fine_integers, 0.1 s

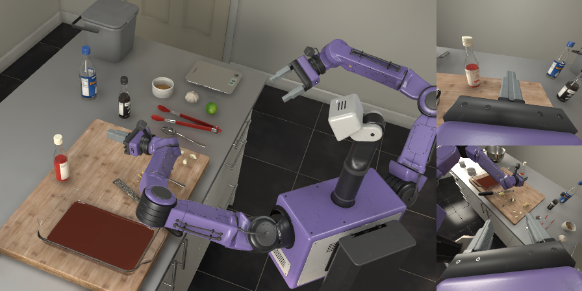R 483 -29 376, 6 84 -54, 95 11 29, 70. L 638 487 182, 74 66 -14, 67 -75 -3, 0. Camera -652 851 1403, 63 -38 -68, -42 -90 11
48255,-2903,37556,-14354,-18893,-10941,6963,63823,48682,18225,-19399,-7101,-16582,0

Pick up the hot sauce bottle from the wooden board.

48254,-2899,37558,-14353,-18893,-10941,6964,63508,49208,18015,-19370,-7295,-16414,1800
